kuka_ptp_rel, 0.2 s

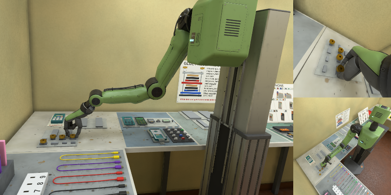R joints 16 12 67 -47 20, 576 -293 26, 2 -1 -100, 94 -33 2, 11, tips 15 27 124, 16 64 125, 6 43 70, -10 40 61. Torso joints 825. Base. Camera 502 765 478, -25 -94 -23, -97 24 7

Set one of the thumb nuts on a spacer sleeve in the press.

GRIP(0.0)
SET_middle({middle_x 0.0, middle_y 0.1, middle_z -1.7})
SET_ring({ring_x 0.0, ring_y 0.0, ring_z -1.8})
